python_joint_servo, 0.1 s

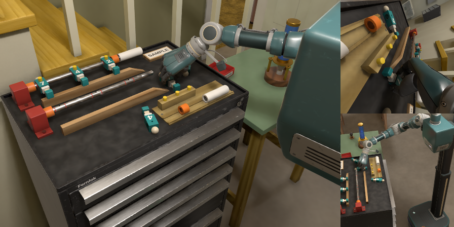R joints 28 49 -34 82 81 -47 -78, 601 -271 14, 44 -12 -89, 30 95 2, 14, tips 15 25 124, 15 64 125, 6 44 72, -10 40 63, -21 39 57. Torso joints 890. Base. Camera 19 472 651, 47 -61 -64, -78 -63 2
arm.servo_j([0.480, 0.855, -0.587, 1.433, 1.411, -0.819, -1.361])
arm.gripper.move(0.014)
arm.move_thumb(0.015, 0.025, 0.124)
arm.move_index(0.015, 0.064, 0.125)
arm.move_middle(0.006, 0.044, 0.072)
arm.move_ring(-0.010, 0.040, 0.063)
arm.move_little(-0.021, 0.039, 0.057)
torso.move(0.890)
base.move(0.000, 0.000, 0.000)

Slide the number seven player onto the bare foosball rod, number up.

arm.servo_j([0.480, 0.857, -0.586, 1.437, 1.411, -0.820, -1.358])
arm.gripper.move(0.000)
arm.move_thumb(0.016, 0.042, 0.119)
arm.move_index(0.017, 0.048, 0.120)
arm.move_middle(0.006, 0.044, 0.069)
arm.move_ring(-0.010, 0.040, 0.061)
arm.move_little(-0.020, 0.039, 0.055)
